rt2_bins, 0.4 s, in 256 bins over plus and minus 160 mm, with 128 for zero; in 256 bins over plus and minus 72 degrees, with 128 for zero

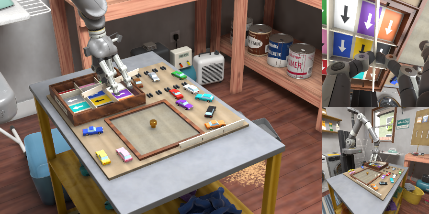R 531 91 114, 4 -10 -99, 22 -97 10, 0, tips 0 -12 175, 30 96 176, 0 8 177, -30 97 176. Base. Camera -33 -1313 914, 42 74 -52, 86 -51 -4

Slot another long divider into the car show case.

0 96 124 114 128 129 108 255 128 128 128 128 128 128 128 128 128 128 128 128 128 128 128
